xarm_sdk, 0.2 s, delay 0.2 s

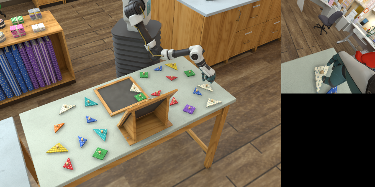R 592 -335 62, 0 0 -100, 98 -17 0, 22, tips 15 21 125, 15 73 125, 6 44 74, -10 40 66, -22 39 60. Base. Camera 584 -1742 1182, -24 70 -68, 95 30 -2
arm.set_servo_cartesian([592.5, -334.8, 61.7, 180.0, 0.1, 79.9])
arm.set_gripper_position(198)
arm.move_thumb(15.0, 20.9, 124.6)
arm.move_index(15.2, 72.8, 125.4)
arm.move_middle(6.4, 43.7, 74.1)
arm.move_ring(-9.6, 39.9, 66.1)
arm.move_little(-21.6, 38.8, 59.7)
base.move(0.0, 0.0, 0.0)

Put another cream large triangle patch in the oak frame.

arm.set_servo_cartesian([593.5, -334.8, 43.8, 180.0, 0.0, 79.7])
arm.set_gripper_position(125)
arm.move_thumb(14.9, 26.9, 124.6)
arm.move_index(15.2, 67.8, 125.4)
arm.move_middle(6.3, 43.6, 73.5)
arm.move_little(-21.5, 38.8, 59.8)
